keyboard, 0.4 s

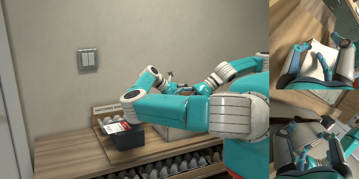R 195 382 927, -76 64 -7, -65 -76 9, 116, tips 0 -65 123, 21 0 124, 0 65 123, -23 0 124. L 218 405 1062, 76 63 16, 62 -77 12, 121, tips 0 62 123, 18 0 123, 0 -73 123, -18 0 123. Camera 1387, -1 31 95, 100 3 0

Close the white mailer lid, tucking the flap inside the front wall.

R> d6 f12 s5 k9 e10 l3 x17 thumb 0 26 -2 index -7 0 -3 L> x3 middle 0 1 -1
